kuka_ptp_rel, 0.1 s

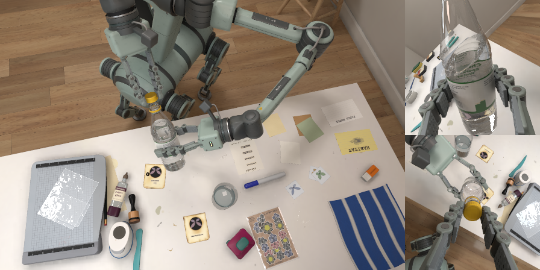R joints 118 -6 -75 87 -84 78 -145, 421 276 246, 30 44 -85, 89 -46 8, 30. L joints 96 107 -96 116 -29 48 -99, 472 338 112, 56 -76 -34, -80 -40 -44, 59. Torso joints 198. Camera 654 531 810, -34 -15 -93, -51 86 5

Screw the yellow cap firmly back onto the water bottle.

R: PTP_REL {A1 -0.14, A2 -0.10, A3 -0.15, A4 -0.06, A5 -0.14, A6 -0.15, A7 -0.01}
R: GRIP(20.2)
L: GRIP(54.1)
